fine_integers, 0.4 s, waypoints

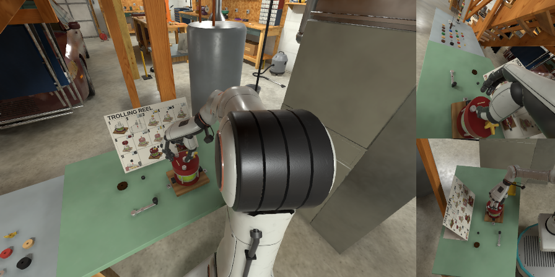R 512 -85 193, 7 7 -99, 68 72 10, 43, tips 21 33 177, 34 96 178, 9 99 178, -14 57 94, -30 55 84. Base. Camera 12 108 722, 64 -43 -63, -56 -83 0
51221,-8501,19334,11451,28786,1456,4331,2109,3293,17681,3359,9631,17834,898,9878,17796,-1393,5682,9404,-3020,5544,8426,0,0,0

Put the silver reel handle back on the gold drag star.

50805,-5378,16658,11174,29034,1188,3294,2164,4002,17635,3357,9147,17782,897,9251,17745,-1393,5674,9347,-3005,5550,8328,5,-13,-5
